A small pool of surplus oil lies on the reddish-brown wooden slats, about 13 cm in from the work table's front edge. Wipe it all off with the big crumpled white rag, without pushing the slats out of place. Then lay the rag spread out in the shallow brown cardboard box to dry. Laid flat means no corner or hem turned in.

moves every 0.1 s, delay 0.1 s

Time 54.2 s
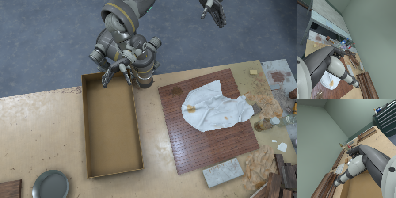C571 R471683330507513401400500493080t513490603i518589604m503590605r489590602l476588586e498756367 L568661390490513401405469506081t513510603i518411604m503411605r489410602l476412586e596703469

hold
R498496501e503496503 L498495501e495504493
R496488503499500499500e505488510 L495485503499500499500e484508485
R495479503499500498500e505480517 L494476504499500498500e474506482
R496473503e504475520 L495472504e469502484
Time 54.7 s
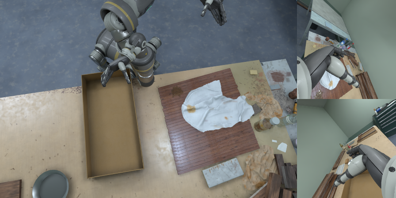C571 R470677331508512401400502493080t513490603i518589604m503590605r489590602l476588586e500751371 L566655391490512401405471507081t513510603i518411604m503411605r489410602l476412586e589704464

R499474501e502475521 L498474501e468500486
R502479499e500479522 L502480498e470500490
R503482498e499482523 L504484497e471500493
R504485498500500501500e498484524 L504487497500500501500e469502492
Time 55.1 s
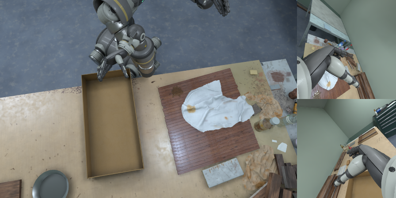C571 R469666331508512401400502493080t513490603i518589604m503590605r489590602l476588586e501740380 L566644391490512401405471506081t513510603i518411604m503411605r489410602l476412586e576703459

R504491497501500501500e496490527 L505493497e468506492
R504500496501500501500e499497519 L505502496501500501500e475510490
L503504497e488507492
hold
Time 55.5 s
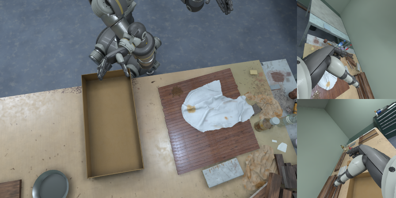C571 R471665330507513401400500493080t513490603i518589604m503590605r489590602l476588586e500738388 L568644390489513401405469506081t513510603i518411604m503411605r489410602l476412586e565707456

hold
hold
hold
Li499500500m500508500r500503501
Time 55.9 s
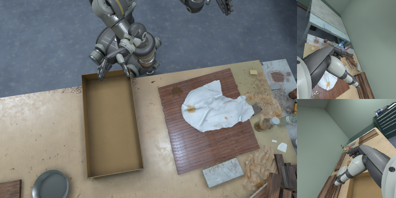C571 R471664330507513401400500493080t513490603i518589604m503590605r489590602l476588586e501738388 L568643390489513401405470506081t513510603i518411604m503411605r489410602l476412586e565706455

Li497500500m500529494r500520500l501510505
R500499501 Li496500500m501546476r501549484l504536503
Li496500500m502542464r502551462l506553484
Lm503523468r502533458l504542462
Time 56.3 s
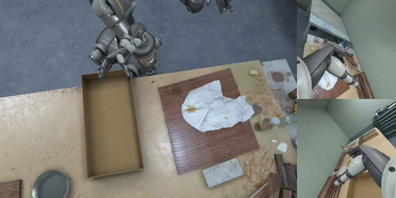C571 R471664330507513401400500493080t513490603i518589604m503590605r489590602l476588586e501738388 L568643390489513401405470506064t513510603i514411604m504456583r490457587l480449589e565706455

Lr501510472
Lm500502493l500501480
Lm500500495r500500497l501500495
L500500500r500499496l501500496
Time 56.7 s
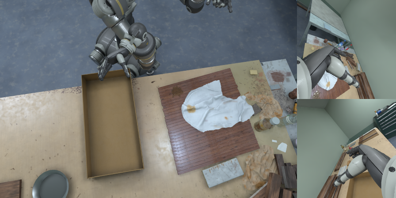C571 R471665330507513401400500493080t513490603i518589604m503590605r489590602l476588586e501738388 L568643390489513401405470506060t513511603i513412604m505464565r491467559l482467553e565706455

Ri499500500m500492500r500497501 Lr500500498l500500498
Ri497500500m500471494r500480500l501490505 Lr500500498l500500498
Ri496500500m501454476r501451484l504464503 Lr500500499l500500499
Ri496500500m502458464r502449462l506447484
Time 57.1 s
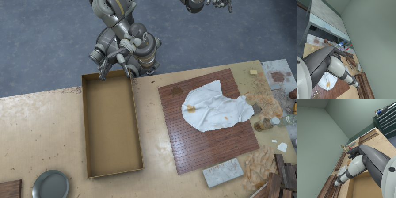C571 R471665330507513401400500493072t513490603i515589604m503560598r490565601l478574591e501738388 L568644390489513401405470506060t513511603i513412604m505463563r491467556l482467550e565706455

Rm502477468r502468457l505458462 Lr500499499
Rr501490472l502482463
Rm500498493l500498479
Rm500499495r500500498l500501493
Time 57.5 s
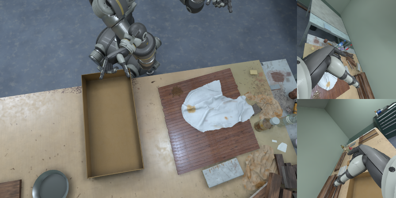C571 R471665330507513401400500493060t513489603i513588604m505537567r491533560l482532554e501738388 L568644390489513401405470506060t513511603i513412604m505463563r491466555l482467550e565706455

R504499498500500502500t500502501i500497501m500500496r500501496 L501502500501501500500t500498501i500503501
R515497492501500508500t500505501i500494501e485503489 L503510498505505499500t500494501i500506501e509501509
R527495487502499513500t500509501i500495501e473503478 L504519496509509498500t500491501i500505501e516501518
R535494483502498516500t500510501i500496500e478500481 L504523494510513497500t500490501i500504500e520501523
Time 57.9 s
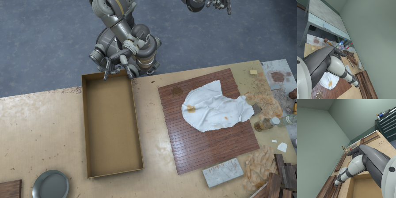C571 R477663327506515401401489492052t513493604i513580606m505537562r491534556l482533550e495738383 L569648389483520404405471511052t513506604i513420606m505463563r491466555l482467550e569707459

R540494481502498518500i500500499e490497489 L503524493509515496500i500500499e521502526
R542494481501496518500t500502499i500502498e501496497 L503524494507516495500t500498499i500498498e520503528
R542495481501495517500i500503498e506496501 L502524493505517494500i500497498e518503529
R543497480500494516500t500500499 L501524492503517493500t500500499e517503529
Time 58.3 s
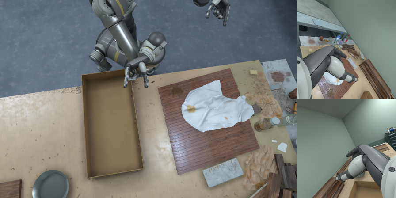C571 R495661318506520402408464487045t513500605i513579606m505537562r491534556l482533550e494737381 L569659386462533413408476531045t513500605i513421606m505463563r491466555l482467550e578708471

R544498480499493516500i500498499 L501525492502516491500i500502499e513504526
R544500479498492516500t500506501i500496501l500500499 L502526492501515490500t500495501i500504501e507509518
R543502479498492515500t500501500i500498500 L503526491500514489500t500499500i500502500
R542505478498491514500 L503527490500513488500
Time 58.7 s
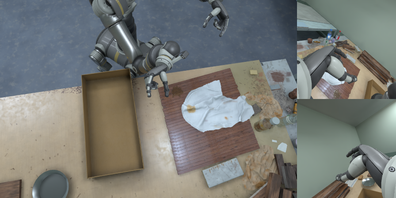C571 R515661308512520403421442478041t513503605i513577606m505537562r491534556l482533550e493734379 L569671383449541424415489551041t513497605i513423606m505463563r491466555l482467550e581712480

R542506478497490514500 L502528490500513487500t500502500
R540508478495490514500 L502529491500513486500
R539511477495490514500 L503529491499512486500
R537515477495489513500l500500501 L503530490499511486500
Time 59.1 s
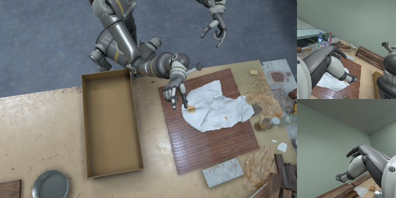C571 R534665298521519404440425472042t513502604i513577605m505537562r491534555l482533550e492732376 L570684379445551434426506567043t513499605i513423605m505463563r491466555l482467550e581717482

R534517478494489513500 L503531490500511485500
R531519479493489513500 L502530490500510485500
R528521480493489513500 L502530491500510485500
R525523481493489514500 L501529491500510485500
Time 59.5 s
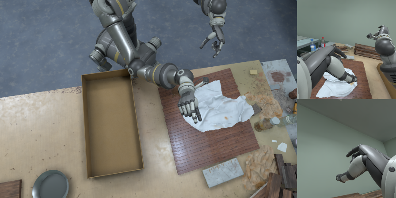C571 R548673288534515407461412472042t513502604i513577605m505537562r491534556l482533550e487731372 L571698375448564443441522578043t513499605i513423605m505463563r491466555l482467550e580721483

R523525483493490514500 L502527491499510484500
R520527485493490514500 L501527491499510484500
R519529488493490514500 L501527491500510485500
R518531490494490515500 L501526492500510485500
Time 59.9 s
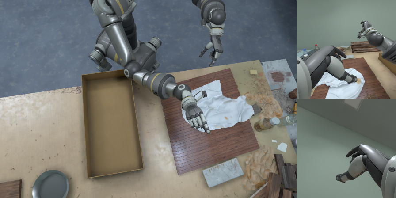C571 R558685282544514411486404478042t513502604i513577605m505537562r491534556l482533550e482730369 L572711371456574449461535585043t513499605i513423605m505463563r491466555l482467550e578723483

R517532492495490515500e489493491 L501525492500510484500
R517533495496490515500 L501525492500510484500
R516534498496491515500 L500524492500510485500
R517535500497491516500 L500524493500510485500e501497497
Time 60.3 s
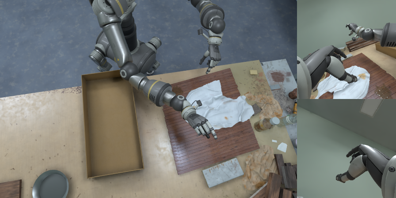C571 R566700279553520417512402484042t513502604i513577605m505537562r491534556l482533550e478727366 L573722368468583455483542589043t513499605i513423605m505463563r491466555l482467550e577724481

R517535502498491517500 L500524493499510484500e501495498
R517535505499492516500 L501522493499509484500
R516534508499492516500 L499522494499510485500
R516535510499492517500 L499522494500510485500
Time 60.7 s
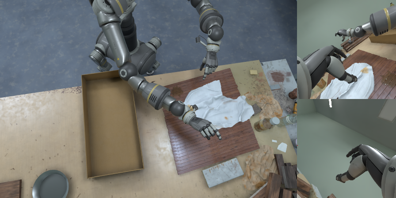C571 R573716282556532424538408489042t513502604i513577605m505537562r491534556l482533550e478724365 L573733365482589458508544589043t513499605i513423605m505463563r491466555l482467550e576723479

R515535510500492517500 L500521494499510485500
R514533512501492517500 L499519494499511485500
R513532514500493517500 L499519494499510485500
R513532516500493517500 L499518494499510484500
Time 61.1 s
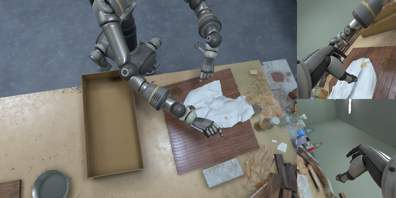C571 R580732287554547430561421495042t513502604i513577605m505537562r491534556l482533550e479722364 L573742362496591458531541586043t513499605i513423605m505463563r491466555l482467550e574724475

R512531517501493517500 L499518495499511485500
R510530517500494518500e507509507 L499516495498511485500
R509529518500495518500e510516512 L499516495498510485500
R507531518500495518500e509513511 L499518496499510485500
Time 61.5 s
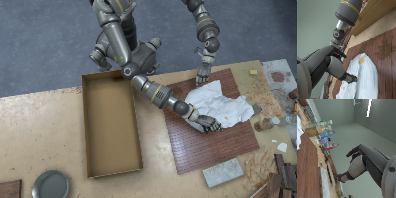C571 R584746295546561436581441501042t513502604i513577605m505537562r491534556l482533550e482725367 L573750359510589455554533578043t513499605i513423605m505463563r491466555l482467550e571725472

R504529516499495518500 L499519496499511485500
R502528516499496518500 L499519496498511485500
R501526516498497519500 L499519496498510485500
R499526515498497519500 L500521496498510485500
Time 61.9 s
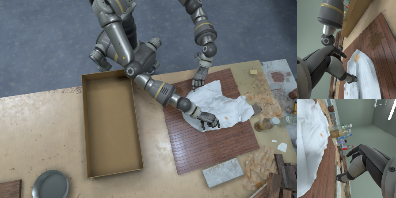C571 R585759302531571437594466507042t513502604i513577605m505537562r491534556l482533550e485728369 L573758357523583450572521566043t513499605i513423605m505463563r491466555l482467550e569727470

R497525513497498518500 L500523496498511485500
R495524512496499517500 L499528497498510486500
R495523510496499516500 L500529497498509487500
R495518506497500513500 L500523498499507490500
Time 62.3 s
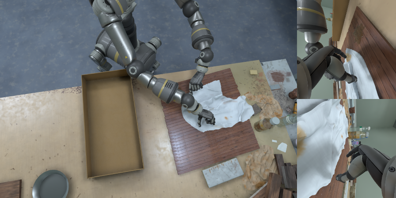C571 R583770307513574434599492511042t513502604i513577605m505537562r491534556l482533550e488729371 L573770356531576443584506554043t513499605i513423605m505463563r491466555l482467550e564730467

R496513503498500508500 L500514499499504493500
R498506502499500504500 L499507500500502496500
L500502500
L501500499500500500500
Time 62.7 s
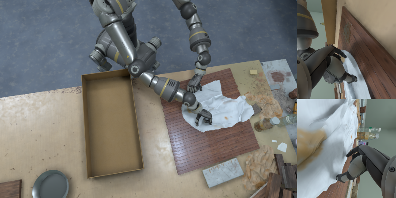C571 R581774308507573432599501510042t513502604i513577605m505537562r491534556l482533550e489729372 L573773355534573441586500550043t513499605i513423605m505463563r491466555l482467550e563731466

L500500500
hold
hold
hold
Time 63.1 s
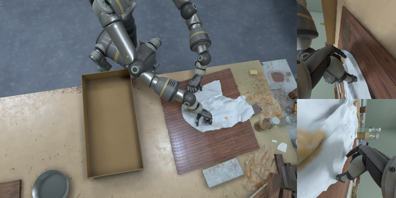C571 R581774308507573432599501510042t513502604i513577605m505537562r491534556l482533550e489729372 L573773355534573441586500550043t513499605i513423605m505463563r491466555l482467550e563731466

hold
hold
hold
hold
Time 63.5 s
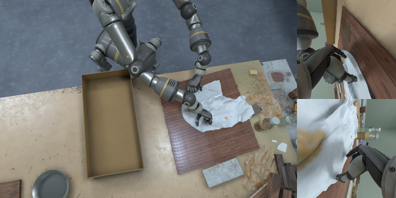C571 R581774308507573432599501510042t513502604i513577605m505537562r491534556l482533550e489729372 L573773355534573441586500550043t513499605i513423605m505463563r491466555l482467550e563731466

hold
hold
hold
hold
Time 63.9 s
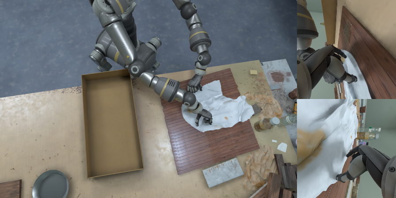C571 R581774308507573432599501510042t513502604i513577605m505537562r491534556l482533550e489729372 L573773355534573441586500550043t513499605i513423605m505463563r491466555l482467550e563731466

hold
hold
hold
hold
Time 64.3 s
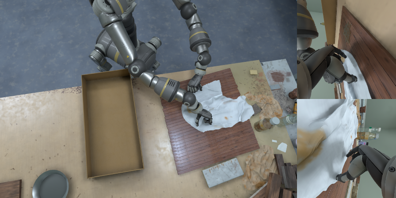C571 R581774308507573432599501510042t513502604i513577605m505537562r491534556l482533550e489729372 L573773355534573441586500550043t513499605i513423605m505463563r491466555l482467550e563731466

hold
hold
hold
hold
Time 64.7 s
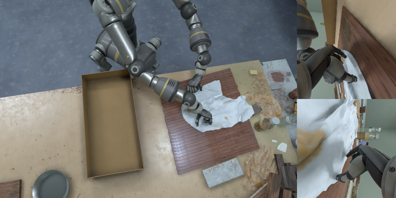C571 R581774308507573432599501510042t513502604i513577605m505537562r491534556l482533550e489729372 L573773355534573441586500550043t513499605i513423605m505463563r491466555l482467550e563731466

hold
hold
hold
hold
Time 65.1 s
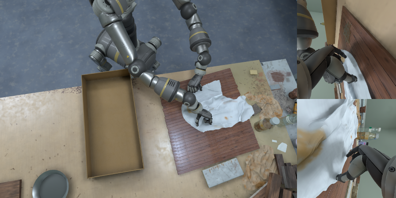C571 R581774308507573432599501510042t513502604i513577605m505537562r491534556l482533550e489729372 L573773355534573441586500550043t513499605i513423605m505463563r491466555l482467550e563731466

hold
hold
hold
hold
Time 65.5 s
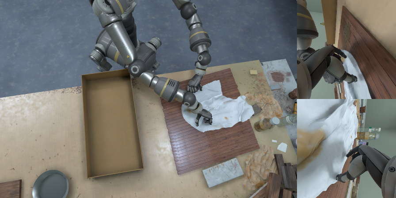C571 R581774308507573432599501510042t513502604i513577605m505537562r491534556l482533550e489729372 L573773355534573441586500550043t513499605i513423605m505463563r491466555l482467550e563731466

R500502500 L500502500
R500504500 L500504500
R500505500 L500505500
R500505500 L500505500
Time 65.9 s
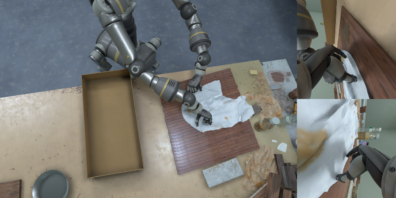C571 R581775308507573432599501510042t513502604i513577605m505537562r491534556l482533550e489729372 L573774355534573441586500550043t513499605i513423605m505463563r491466555l482467550e562731466

R500505500 L500506500
R499506500 L500506500
R500500500 L500500500
Rt501499500
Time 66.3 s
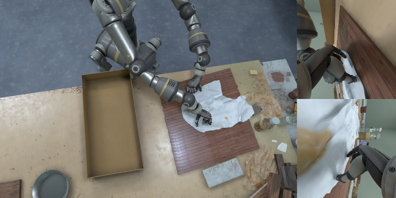C571 R581776308507573432599500510042t512502604i512578605m505537562r491534556l482533550e490729373 L573776356534573441586500550044t511499605i512423605m505463563r491466555l482467550e562732466

L501500499
hold
Lt502499500
hold
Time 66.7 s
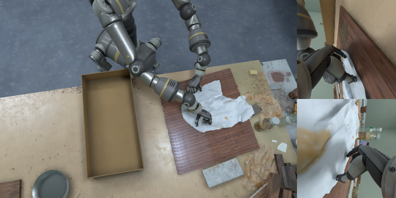C571 R581776308507573432599500510043t513501604i513577605m505537562r491534556l482533550e490729373 L573776355534573441586500550044t512499605i513423605m505463563r491466555l482467550e562732466

hold
hold
Li500500501
R500501500
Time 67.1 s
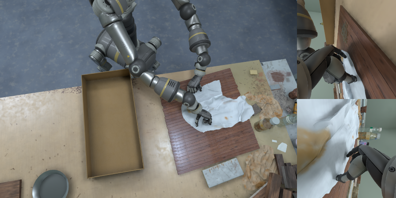C571 R581776308507573432599501510043t513501604i513577605m505537562r491534556l482533550e490729373 L573776355534573441586500550044t512499605i513422605m505463563r491466555l482467550e562732466

R500502500 L500502500
R500503500i500500501 L500503500t501498500
Lt501493500i501506500m500500499r500500499l500500499
L500503499t501486500i501513500m500500497r500500497l500500498
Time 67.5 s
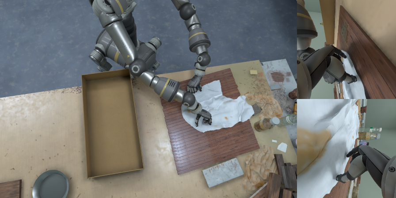C571 R581776308507573432599500510043t512501604i512577606m505537562r491534556l482533550e490729373 L573776355534573441586500550042t512498604i512423606m505463562r491466555l482467550e562732466

Lt501482500i501517500l501500498
Rt501503501i501501500 L501503500t502487499i501513499m500500497l501499498
Rt501508501i501496501m500500499r500500499l501500499 Lt502493499i501508499m500500497r500500498l501499498
Rt501512501i501491501m500500497r500500497l501500498 Lt502495499i501507499r500500498
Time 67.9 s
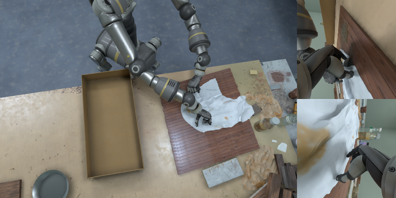C571 R581776308507573432599500510041t512503605i512577606m505537562r491534555l482533550e490729373 L573776355534573441586501550020t511482604i512437605m505463559r492466552l482467547e561732465

Rt501516499i501486500 Li501505500m500500497r500500498l500500498
Rt502514499i502486500m500500497l501500498 Lt501498500i501504499r500499498
R499503499t502508499i502491499m500500497r500500498l501500498 Li501503500m500500499r500499499
R499503499t501498500i501500499r500500498 Li501502500m500500501r500499501l500500501
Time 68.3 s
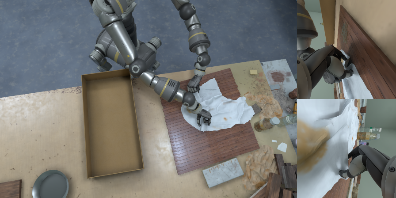C571 R581776308507573432599500510021t512518604i512566606m505537558r492534553l483533548e490729373 L573776355534573441586501550017t512480604i512439605m505463556r492466550l482466545e561732466

Rt501500500i501498499m500500497r500500498l500500498 L501503500m500500503r500500502
Rm501500500r500501499l500501499 Li501501500l500500502
Rm500500502r500501501l500500501 Lt501500501m500500503r500501502
Rm500500504r500500502l500500502 Ll500500502
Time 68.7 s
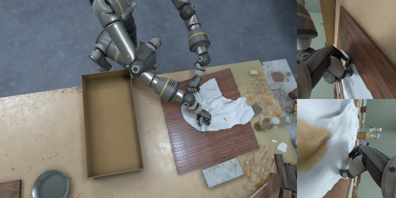C571 R581776308507573432599500510022t511517604i512567605m505537557r492534551l482534546e490729373 L573776355534573441586501550017t512480604i512439605m505463559r492466552l482467547e561732466

Rt501506499i501492499r500500503 Lt501494499i501507499
R500503500t503519496i503479496m500500501r500500501 Lt503481495i503520495m500500499l501500500
Rt504531489i505468489m500500498r500501498l500500498 Lt504469488i505531488m500500497r500499498l501500498
Rt505533485i506466485r500500498 Lt504468485i506533484r500500498
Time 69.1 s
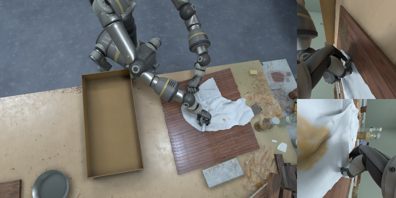C571 R581776308507573432599500510000t513534601i515552603m505537559r492534553l482533548e490729373 L573776355534573441586501550000t513466601i514454602m506463559r492466553l482467548e561732465

Rt503523488i503474487m500500497r500500498 Lm500500497r500500498l500500498
Rt503518491r500500498l501501498 Lr500500498l500500498
Ri504476488m500500497r500500498 Lt504476487i505524487m500500498r500500498
Rt504520489i504474486r500500498l500501498 Lt504475486i505525486m500500498r500500498l500499498
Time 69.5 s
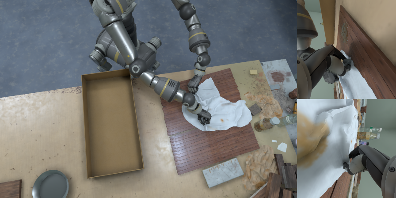C571 R581776308507573432599500510000t513539599i514549603m505537556r492534550l482534545e490729373 L573776355534573441586501550000t513465601i514453602m506463556r492466550l482466545e561732466

Rt504521488i505473485m500500498r500500498 Li505526485m500500498r500499498
Rt504522487m500501498r500501498l500500499 Lt504473485i506527484m500499498
Rt505523487i506472484l500501499 Ll500499499
Li506528483r499499499
